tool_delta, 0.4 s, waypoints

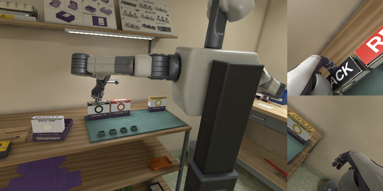R 461 338 1222, -4 100 8, -43 -9 90, 55, tips 15 11 124, 23 82 125, 6 82 126, -10 40 66, -21 39 60. L -293 436 1101, -10 96 -27, 42 -21 -89, 54, tips 15 -12 124, 23 -82 126, 6 -81 126, -10 -40 66, -21 -39 60. Camera 564, 2 31 95, 100 -7 0

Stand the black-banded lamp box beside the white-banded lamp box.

R500500500500500500499t500500500i500500500m500500500r500500500l501500500 L500500500500500500490t500495500i500505500m500505500r500500500l500500499
